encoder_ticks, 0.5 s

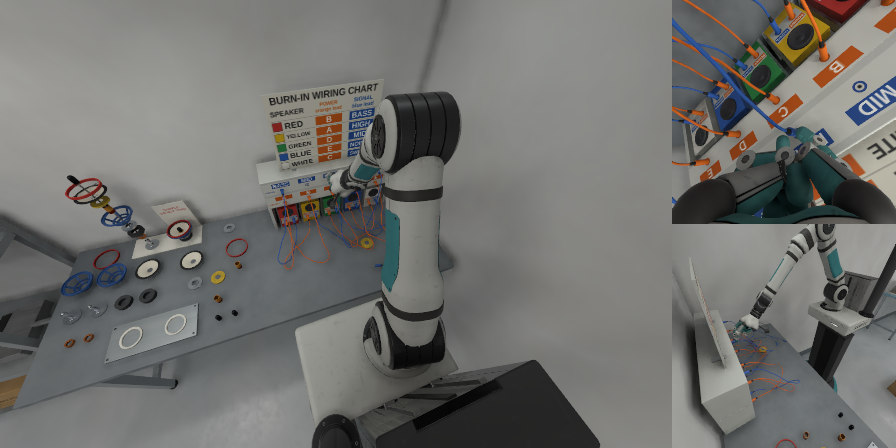R joints 11 27 117 -71 -13 68, 681 -67 250, 66 9 -75, 75 -11 65, 40, tips 0 40 57, -14 9 68, 14 20 146, -13 15 145, 11 0 73. Torso joints 780. Base. Camera 12 162 918, 57 -20 -80, -33 -94 0
2175,2355,3382,1245,1899,2824,40,0,40,57,-14,9,68,14,20,146,-13,15,145,11,0,73,780,0,0,2048

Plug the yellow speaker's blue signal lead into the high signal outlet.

2176,2356,3389,1274,1896,2793,36,0,38,79,6,-2,24,10,18,147,-11,14,147,-5,5,20,780,0,0,2048
